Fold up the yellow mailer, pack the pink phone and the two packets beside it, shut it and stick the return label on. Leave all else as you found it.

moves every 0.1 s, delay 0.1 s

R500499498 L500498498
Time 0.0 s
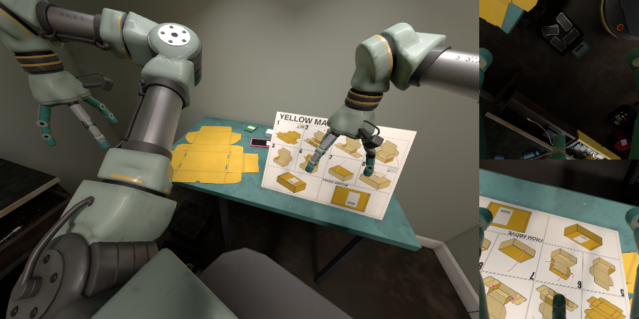C539 R566566332500600500419500558142t500418647i571541647m429541647e595514268 L403550341500600500581500441142t500582647i571459647m429459647e471508341 E536540

R504488498505490498500
R509472499511473495500
R514456500517458490500 L500499498
R517447500520449486500
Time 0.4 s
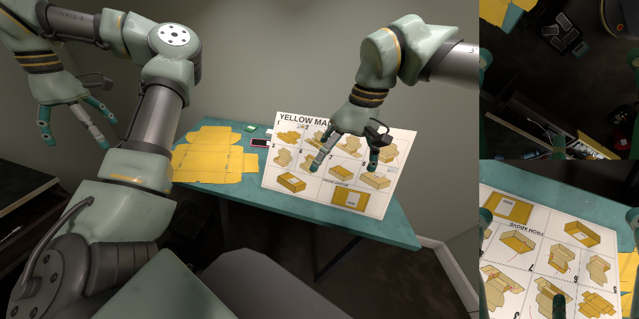C539 R567562332502600506411499546142t500418647i571541647m429541647e596512266 L403550341500600500581500441142t500582647i571459647m429459647e471507341 E536540

R520449505521447481500
R523455512520448478500
R527464522519450475500
R531473531518453472500
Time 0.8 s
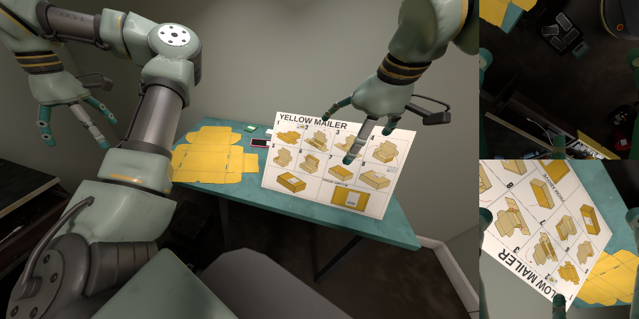C539 R574546336511594532401514492142t500418647i571541647m429541647e601504257 L403550341500600500581500442142t500582647i571459647m429459647e471508342 E536540

R535481539517457470500
R536488543516460469500
R537493546515464468500
R537495548514466466500
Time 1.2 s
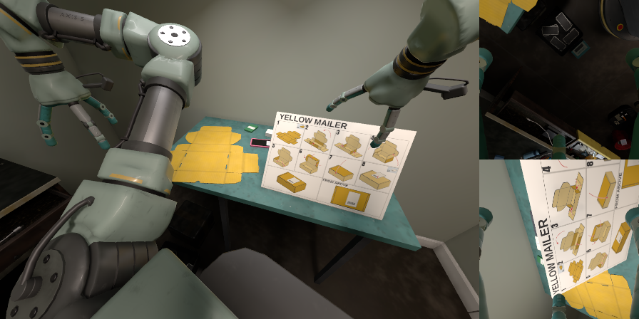C539 R585540349518581555425548454142t500418647i571541647m429541647e604504254 L403551341500600500581500441142t500582647i571459647m429459647e471508342 E536540

R538496549514469464500
R538496549513471463500
R530497539511478469500
R519498524507486480500
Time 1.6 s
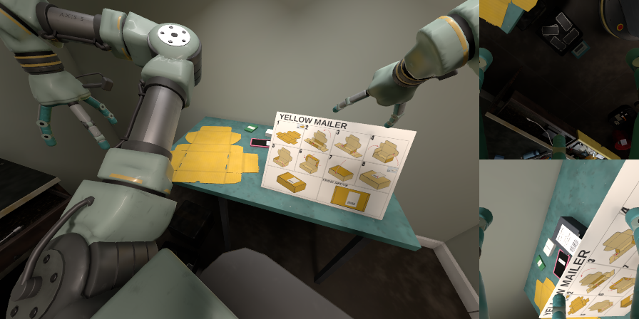C539 R597538365524564573467576444142t500418647i571541647m429541647e606509256 L403551341500600500581500441142t500582647i571459647m429459647e470508342 E536540

hold
L500498498
hold
hold
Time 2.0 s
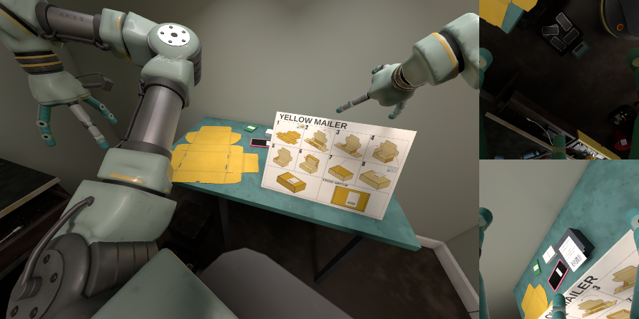C539 R600538370525558578482582445142t500418647i571541647m429541647e607513257 L403550341500600500581500442142t500582647i571459647m429459647e470508341 E536540

hold
hold
R501498497
hold
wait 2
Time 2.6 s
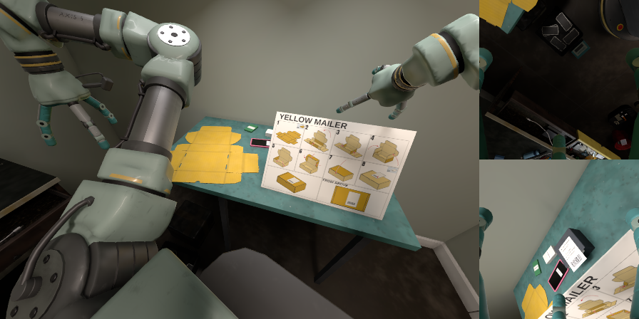C539 R600538370525558578482582445142t500418647i571541647m429541647e607513257 L403550341500600500581500441142t500582647i571459647m429459647e470508341 E536540

R500498498
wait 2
B501501501
B504504509
B509511522
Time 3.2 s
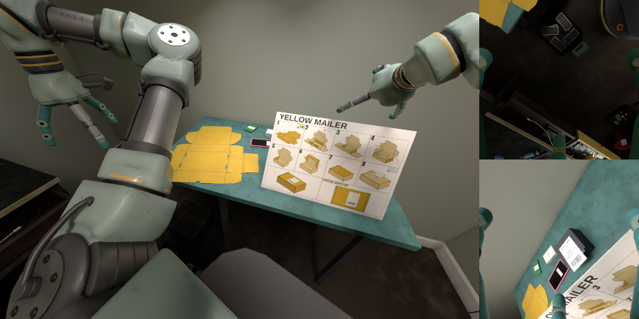C539 R600538370525558578482582445142t500418647i571541647m429541647e607512257 L403550341500600500581500441142t500582647i571459647m429459647e471508342 E536540

B515520538
B520528552
B525535564
B528539573
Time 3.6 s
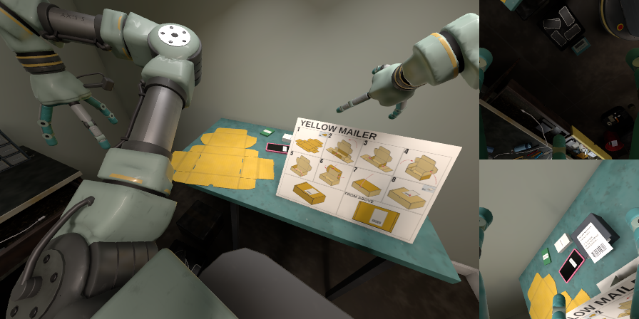C539 R600538370525558578482582445142t500418647i571541647m429541647e607513254 L403550342499600500581500441142t500582647i571459647m429459647e473508341 E536540

B530542578
B529543579
B529542577
B527538572
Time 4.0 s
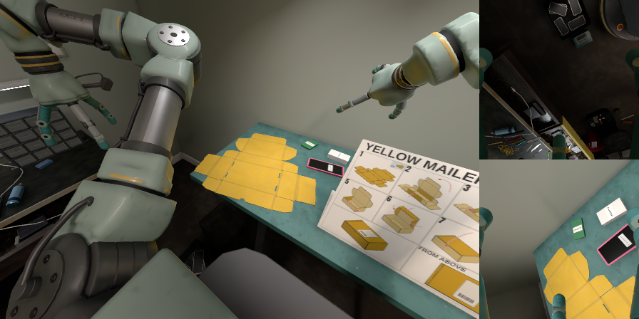C539 R600538370525558578482582445142t500418647i571541647m429541647e608512251 L403550341500600500581500441142t500582647i571459647m429459647e474507339 E536540

B524533564
B520528552
B515520538
B509512522
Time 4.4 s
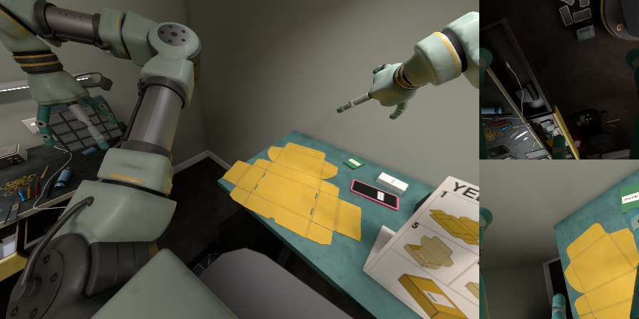C540 R600538369525558578482582445142t500418647i571541647m429541647e609512252 L403551340500600500581500442142t500582647i571459647m429459647e473507339 E536540

hold
hold
hold
hold
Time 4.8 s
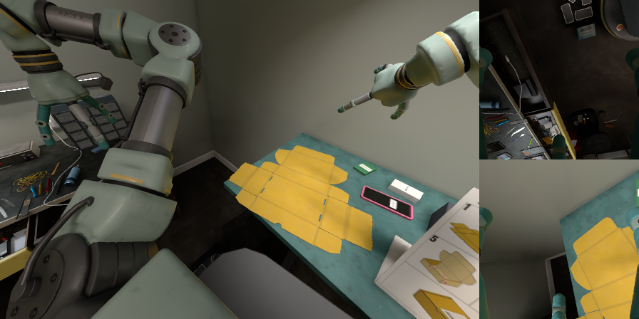C539 R601538369525557578482582445142t500418647i571541647m429541647e608512256 L403550340500600500581500441142t500582647i571459647m429459647e471507341 E536540

hold
hold
hold
hold
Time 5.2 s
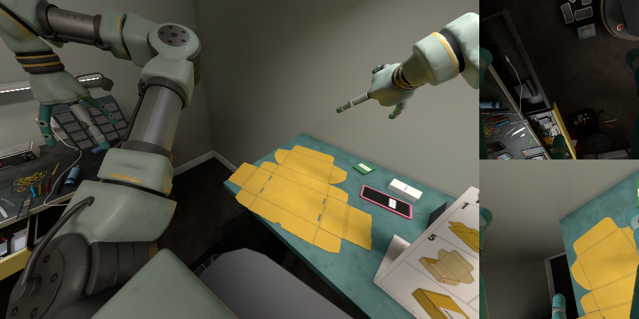C539 R600538370525558578482582445142t500418647i571541647m429541647e607512257 L403551341500600500581500441142t500582647i571459647m429459647e471508341 E536540

hold
hold
hold
hold
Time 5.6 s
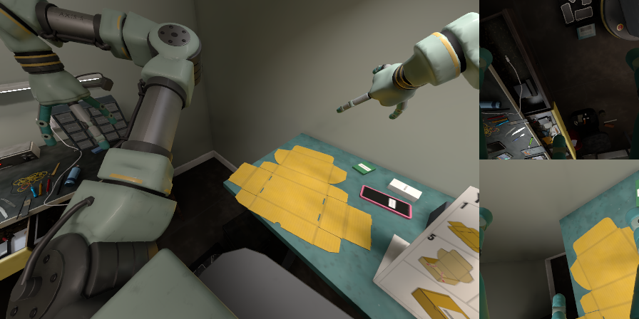C539 R600538370525558578482582445142t500418647i571541647m429541647e607512257 L403550341500600500581500441142t500582647i571459647m429459647e470508342 E536540

hold
E499501
E484508
E458520
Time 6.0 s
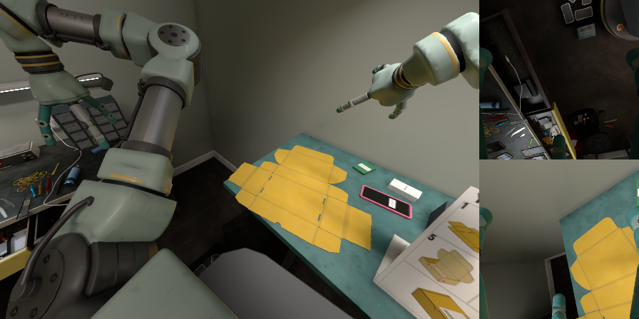C539 R600538370525558578482582445142t500418647i571541647m429541647e607512257 L403550341500600500581500442142t500582647i571459647m429459647e470508341 E535540

E434532
E426536
E442529
hold
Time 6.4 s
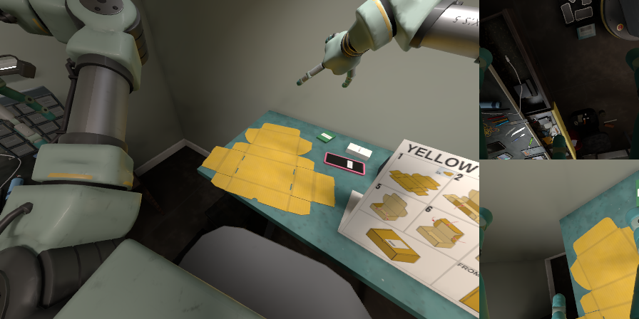C546 R564535391506558581495582443142t500418647i571541647m429541647e597510283 L379548316500600500593500462142t500582647i571459647m429459647e444505333 E522546

hold
hold
hold
hold
hold
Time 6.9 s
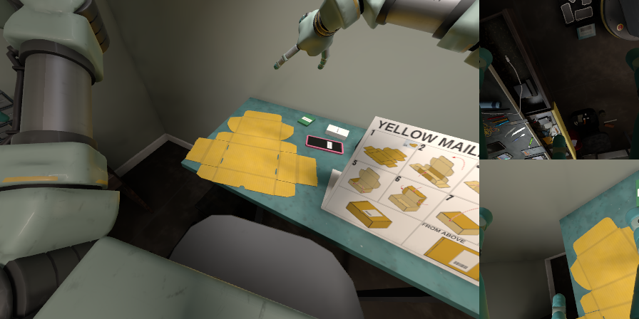C548 R550534396499558582500582442142t500418647i571541647m429541647e592509291 L372547307500600500595500470142t500582647i571459647m429459647e436504328 E517549

hold
Lt500488505i494503503m506503503
Lt500456511i480510508m519511508
Lt500425505i459520510m539523510
Lt500407484i451524507m547528507
Lt500428476i463518502m535521503
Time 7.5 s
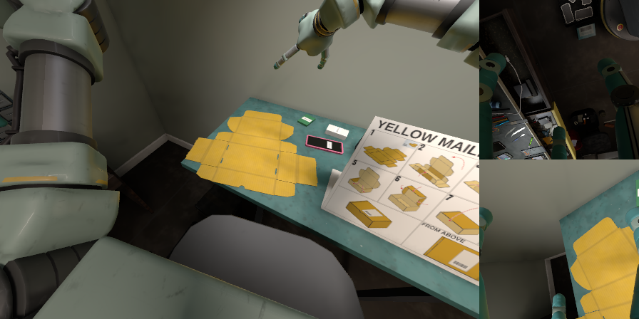C548 R550534396499558582500582442142t500418647i571541647m429541647e592509291 L372547307500600500595500470096t500542657i554467654m445468654e436504328 E517549

Li480510499m519512500
Li490505499m510506498
Lt500497497i493504497m507504497
Lt500511508i488509487m509505488
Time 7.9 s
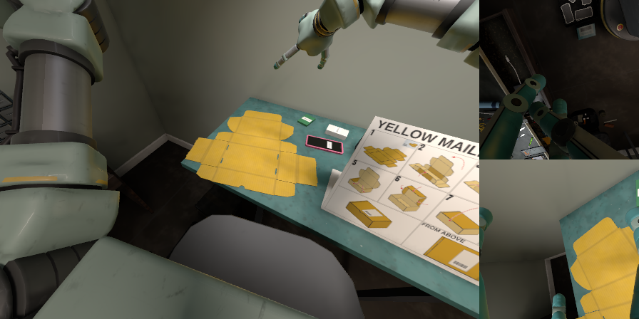C548 R550534396499558582500582442142t500418647i571541647m429541647e592509291 L372547307500600500595500470035t500471634i518485656m479489657e436504328 E517549

Lt500521511i496506470m508504470
Lt500528513i505502460m498498457
Lt500517506i509497465m493495465
Lt500515507i504495478
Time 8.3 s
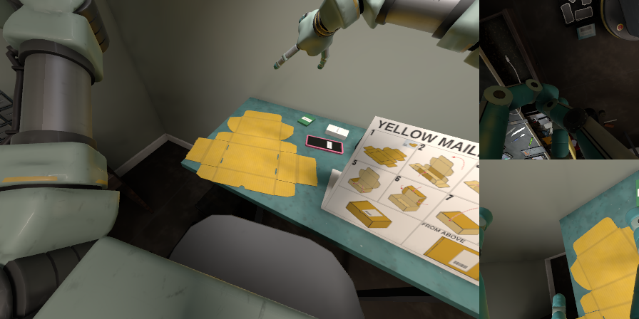C548 R550534396499558582500582442142t500418647i571541647m429541647e592509291 L372547307500600500595500470014t500480638i512495632m489497631e436504328 E517549

Lt500508503i503497494m497497495
Lt500505501i502499497m498499497
hold
Rt500512505i494497503m505497503
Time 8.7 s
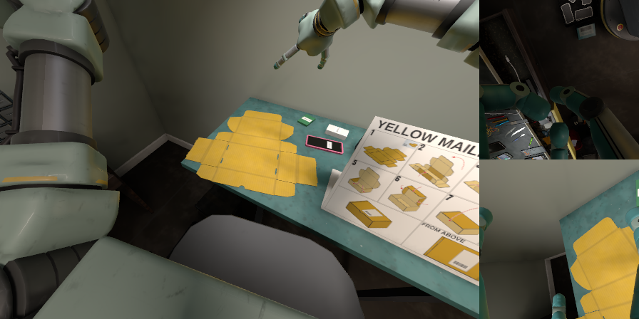C548 R550534396499558582500582442142t500418647i571541647m429541647e592509291 L372547307500600500595500470010t500498646i516491610m484491610e436504328 E517549

Rt500544510i483492507m516491507
Rt500575505i463482510m536479510
Rt500593484i452477507m545473507
Rt500572476i456478502m541475502
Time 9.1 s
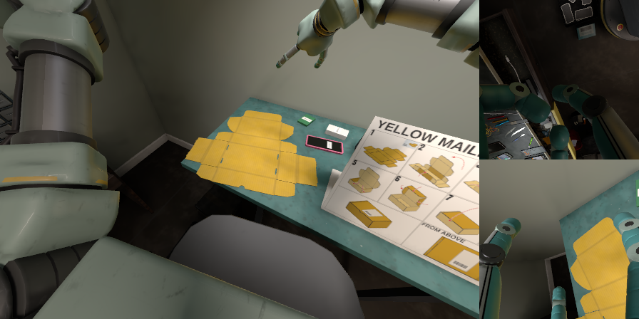C548 R550534396499558582500582442099t500458657i556534653m443533653e592509291 L372547307500600500595500470009t500500646i516491608m483491608e436504328 E517549

Rt500539480i472486499
Rt500513491i491496499m507496500
Ri497498498m504498498
Rt500493504i497496489m506497489
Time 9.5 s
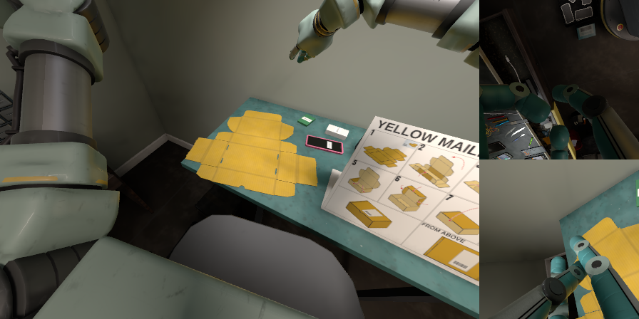C548 R550534396499558582500582442030t500528635i515514656m481510656e592509291 L372547307500600500595500470009t500500646i516491608m483491608e436504328 E517549

Rt500479511i496494471m507497470
Rt500476511i503497461m500501460
Rt500477509i507501467m494504467
Rt500482508i504504477m496505478
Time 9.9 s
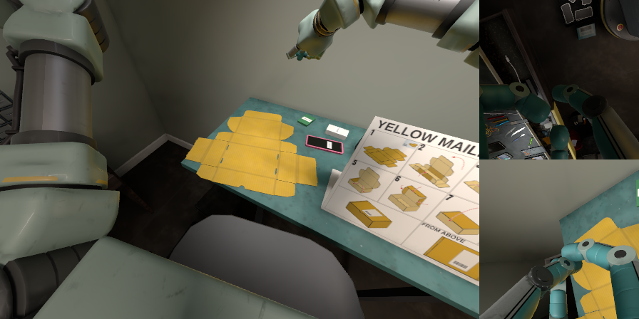C548 R550534396499558582500582442014t500519638i512506633m488505632e592509291 L372547307500600500595500470009t500500646i516491608m483491608e436504328 E517549

Rt500491503i502502492m498503493
Ri502501497m498501496
Ri501501497
Rm499500497 L500498499
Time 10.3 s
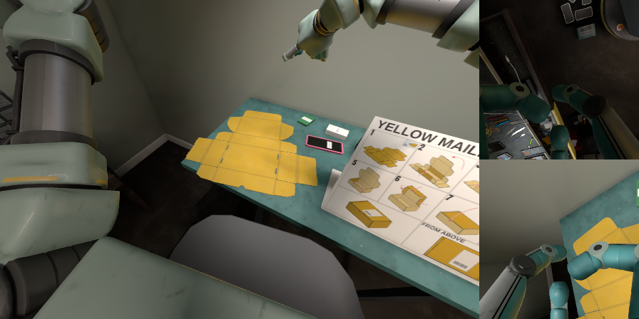C548 R550534396499558582500582442009t500500646i516509610m484509610e592509291 L372547307500600500595500470009t500500646i516491608m483491608e436504328 E517549

L498498501502502501500
L493497505504506502500
L488496510507510504500
L482495516509514506500
L477493521511518508500
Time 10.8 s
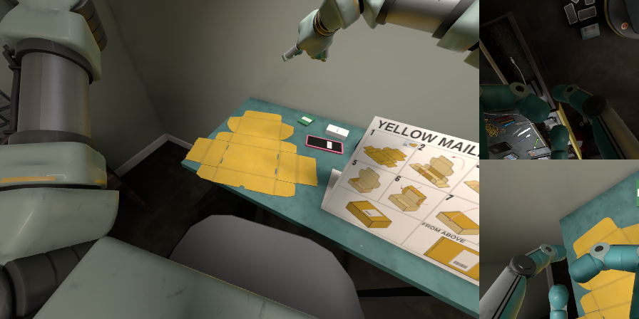C548 R550534396499558582500582442010t500500646i516510608m483509608e592509291 L370547308498600503594503466009t500500646i516491608m483491608e435503328 E517549

L472490527514522511500e489498496
L467486532516526514500
L464482536518529517500
L461478540520532520500
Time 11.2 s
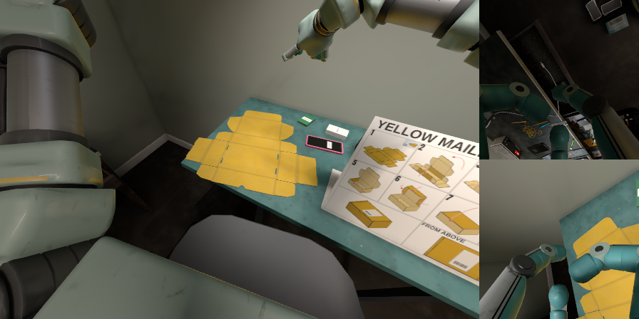C548 R550534396499558582500582442010t500500646i516510608m483509608e592509291 L362544317491598518583517447009t500500646i516491608m483491608e432502326 E517549

L459472543521534523500
L458467545523536527500
L458460546523536531500
L459453546524536535500
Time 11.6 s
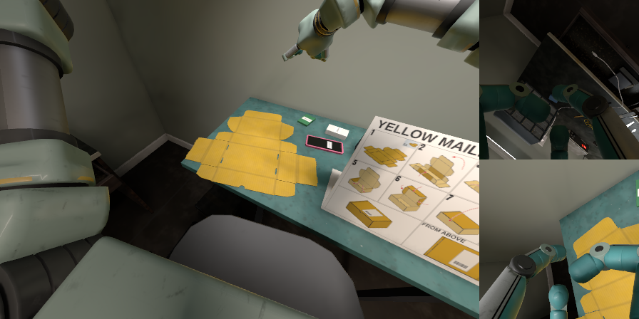C548 R550534396499558582500582442010t500500646i516510608m483509608e592509291 L349537331480588543553547429009t500500646i516491608m483491608e426499323 E517549

L460446545525534539500
L462439542526532542500
L465434537527529545500
L469429531527526548500
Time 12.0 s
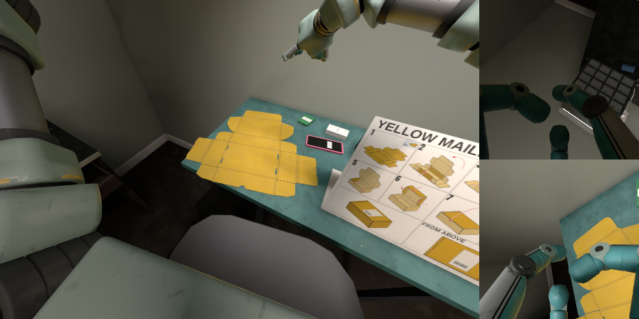C548 R550534396499558582500582442010t500500646i516510608m483509608e593509291 L336521347473563573501576435009t500500646i516491608m483491608e418497318 E517549

L472425523528522550500
L476423515529517551500
L478422507529512550500e475502485
L481423498530507549500e476502484
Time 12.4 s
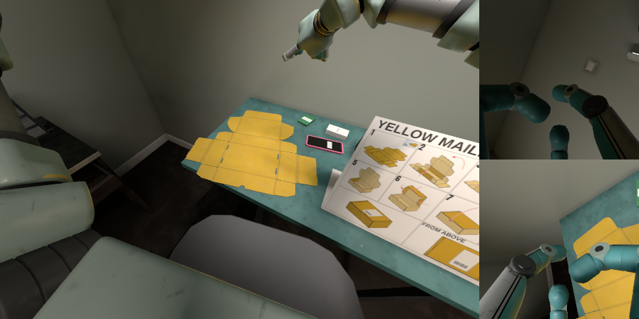C548 R550534396499558582500582442010t500500646i516510608m483509608e593509291 L326498357473524593446576465009t500500646i516491608m483491608e410497313 E517549

L483425490530502547500e477503484
L486429482530498544500e478505485
L487434475530494541500e479506486
L488440470529491537500e480506486
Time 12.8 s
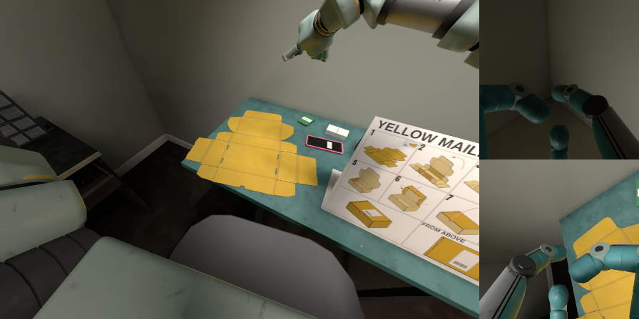C548 R550535396499558582500582442010t500500646i516510608m483509608e593509291 L320473356478480595412546489009t500500646i516491608m483491608e402497307 E517549

L489447466528489533500
L490453463527487529500
L491460462525486524500
L492466462523486520500
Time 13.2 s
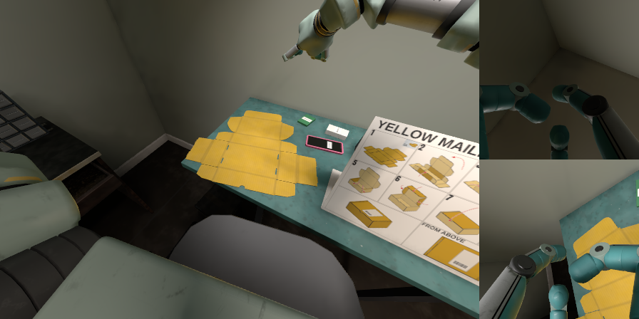C548 R550534396499558582500582442010t500500646i516510608m483509608e593509291 L317455347483445582402513488009t500500646i516491608m483491608e396498302 E517549

L493472464521487517500
L494478467518488514500
L494483472515489511500
L495487476512491507500
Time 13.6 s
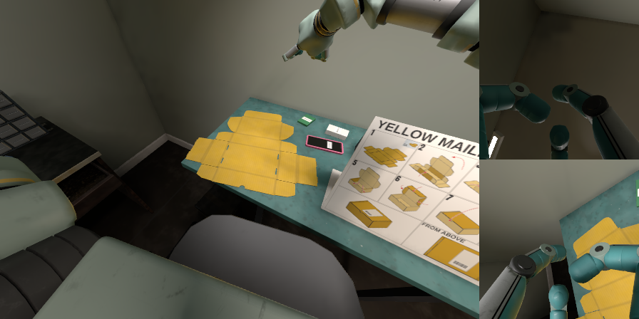C548 R551534396499558582500582442010t500500646i516510608m483509608e593509291 L314445336486425564403497475009t500500646i516491608m483491608e392500299 E517549

L497490482509493505500
L499493487506496503500
hold
hold
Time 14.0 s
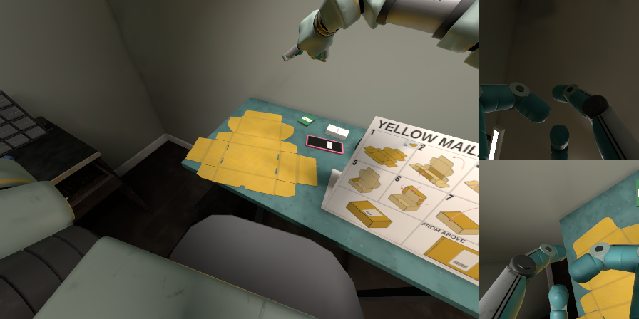C548 R551534396499558582500582442010t500500646i516510608m483509608e593509291 L312441329486417554406493466009t500500646i516491608m483491608e390501298 E517549

hold
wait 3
L502497497
L502497496
hold
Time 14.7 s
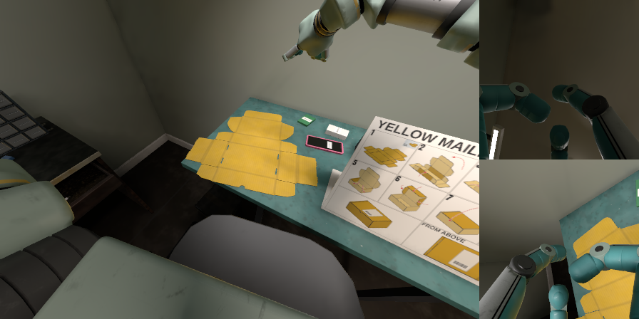C548 R551534396499558582500582442010t500500646i516510608m483509608e593509291 L312441328486416553406493465009t500500646i516491608m483491608e390501298 E517549

hold
hold
L502498498
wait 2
L501498498
